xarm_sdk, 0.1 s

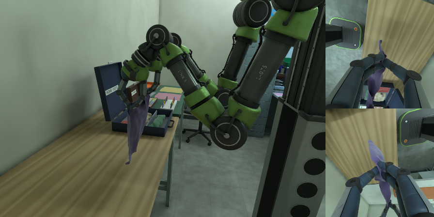R 492 -102 1147, 10 20 -98, -99 14 -7, 0, tips 0 -6 146, 12 3 147, -12 0 146. L 493 123 1145, 6 0 -100, 99 12 6, 0, tips 0 15 143, 12 1 145, -12 2 144. Base. Camera 291 768 1356, 14 -94 -31, -99 -16 5
right.set_servo_cartesian([492.5, -102.4, 1146.9, -175.6, 12.0, -97.1])
right.set_gripper_position(0)
right.move_thumb(0.0, -6.3, 145.5)
right.move_index(11.5, 2.9, 146.8)
right.move_middle(-11.5, 0.1, 146.1)
left.set_servo_cartesian([493.0, 123.1, 1144.8, 176.3, 0.2, 96.8])
left.set_gripper_position(0)
left.move_thumb(0.0, 15.0, 142.7)
left.move_index(11.5, 1.3, 144.9)
left.move_middle(-11.5, 1.8, 143.9)
base.move(0.0, 0.0, 0.0)

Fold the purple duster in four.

right.set_servo_cartesian([471.8, -105.4, 1146.4, -175.4, 12.0, -96.5])
right.set_gripper_position(2)
right.move_thumb(0.0, 24.4, 125.4)
right.move_index(11.5, -22.5, 132.4)
right.move_middle(-11.5, -23.1, 131.8)
left.set_servo_cartesian([472.2, 125.8, 1141.0, 176.1, 0.0, 96.7])
left.move_thumb(0.0, -9.0, 129.6)
left.move_index(11.5, 21.1, 132.7)
left.move_middle(-11.5, 19.1, 133.4)
base.move(-0.1, 0.1, 0.0)
